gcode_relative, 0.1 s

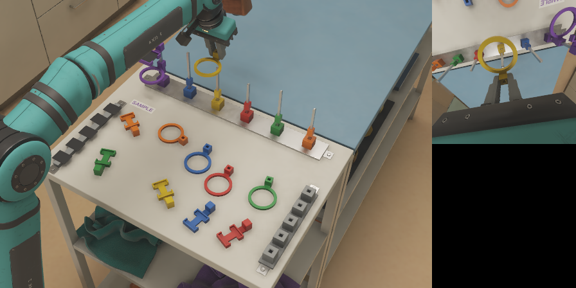R 769 216 195, 24 9 -97, -37 93 0, 16. Camera 101 -671 1089, 40 54 -74, 80 -60 -1

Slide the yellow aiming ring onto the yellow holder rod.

G91 G1 X0.1 Y-0.1 Z-7.1 A0.0 B0.0 C0.0 S10.2
